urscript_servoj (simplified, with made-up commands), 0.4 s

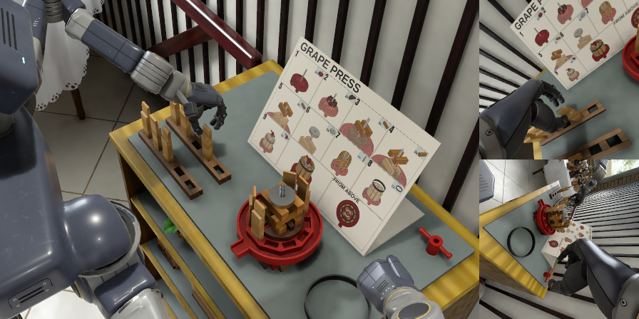R joints 87 84 -71 72 124 -87 -115, 466 -459 238, 57 1 -82, -3 100 0, 29, tips 15 16 125, 15 77 125, 6 43 74, -10 41 66, -21 39 60. L joints 45 96 -100 114 54 -68 79, 480 136 136, 0 1 -100, -100 2 0, 26, tips 15 -27 124, 23 -67 125, 6 -67 125, -10 -40 66, -22 -39 59. Torso joints 601. Base. Camera -27 -725 1143, 38 55 -75, 82 -57 0
right: servoj([1.5099, 1.4627, -1.2440, 1.2595, 2.1590, -1.5124, -2.0127])
right: rq_move(179)
right: set_thumb([0.015, 0.016, 0.125])
right: set_index([0.015, 0.077, 0.125])
right: set_middle([0.006, 0.043, 0.074])
right: set_ring([-0.010, 0.041, 0.066])
right: set_little([-0.021, 0.039, 0.060])
left: servoj([0.7819, 1.6754, -1.7506, 1.9957, 0.9439, -1.1804, 1.3830])
left: rq_move(186)
left: set_thumb([0.015, -0.027, 0.124])
left: set_index([0.023, -0.067, 0.125])
left: set_middle([0.006, -0.067, 0.125])
left: set_ring([-0.010, -0.040, 0.066])
left: set_little([-0.022, -0.039, 0.059])
set_torso([0.601])
set_base([0.000, 0.000, 0.0000])

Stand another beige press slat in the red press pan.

right: rq_move(178)
right: set_thumb([0.015, 0.017, 0.125])
right: set_index([0.015, 0.076, 0.125])
right: set_middle([0.006, 0.044, 0.074])
right: set_ring([-0.010, 0.041, 0.065])
right: set_little([-0.021, 0.038, 0.060])
left: servoj([0.7804, 1.6556, -1.7704, 1.9945, 0.9130, -1.1743, 1.3924])
left: rq_move(218)
left: set_thumb([0.015, -0.033, 0.124])
left: set_index([0.024, -0.061, 0.125])
left: set_middle([0.006, -0.061, 0.125])
left: set_little([-0.021, -0.039, 0.059])
set_base([0.000, 0.000, -0.0001])
